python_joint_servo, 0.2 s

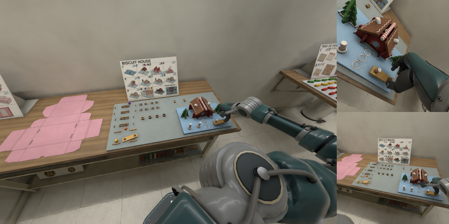R joints 98 137 -114 116 53 -43 22, 193 -598 90, -9 -13 -99, 85 -52 -1, 18, tips 15 23 124, 15 70 125, 6 43 74, -10 40 66, -21 39 59. Torso joints 713. Base. Head -43 49. Camera 106 -59 632, 48 -45 -75, -68 -73 0
arm.servo_j([1.706, 2.389, -1.997, 2.018, 0.932, -0.749, 0.388])
arm.gripper.move(0.018)
arm.move_thumb(0.015, 0.023, 0.124)
arm.move_index(0.015, 0.070, 0.125)
arm.move_middle(0.006, 0.043, 0.074)
arm.move_ring(-0.010, 0.040, 0.066)
arm.move_little(-0.021, 0.039, 0.059)
torso.move(0.713)
base.move(0.000, 0.000, 0.000)
head.move(-0.750, 0.849)

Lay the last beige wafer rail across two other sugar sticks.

arm.servo_j([1.678, 2.388, -1.904, 2.110, 0.957, -0.841, 0.431])
arm.gripper.move(0.021)
arm.move_thumb(0.015, 0.021, 0.124)
arm.move_index(0.015, 0.072, 0.125)
head.move(-0.748, 0.849)
